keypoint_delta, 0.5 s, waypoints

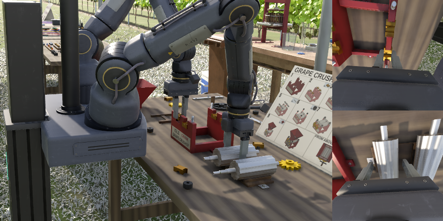R 229 477 1229, 0 100 0, 39 0 -92, 80. L 63 416 1430, 0 100 0, -92 0 -40, 20. Base. Camera 519, 1 27 96, 100 -4 0

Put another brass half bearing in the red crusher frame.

R500500499514501464484501537 L500512500464499484537499516 B500500500
